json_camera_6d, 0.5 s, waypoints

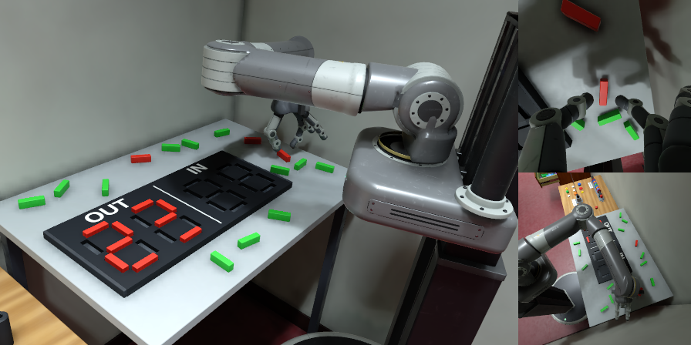R 82 -91 1409, -7 86 50, 85 -21 48, 37, tips 0 -31 176, 30 122 159, 0 29 178, -30 124 157. Camera 1439, 11 -87 -48
{"arm": {"position": [0.082, -0.091, 1.409], "rotation": [-0.521, -0.460, 0.719, 0.851, -0.213, 0.480], "gripper": 0.037, "thumb": [0.000, -0.031, 0.176], "index": [0.030, 0.122, 0.159], "middle": [0.000, 0.029, 0.178], "ring": [-0.030, 0.124, 0.157]}}

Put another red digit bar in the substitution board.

{"arm": {"position": [0.079, -0.071, 1.422], "rotation": [-0.524, -0.461, 0.717, 0.849, -0.215, 0.483], "gripper": 0.020, "thumb": [0.000, -0.022, 0.176], "index": [0.030, 0.124, 0.157], "middle": [0.000, 0.020, 0.178], "ring": [-0.030, 0.124, 0.157]}}
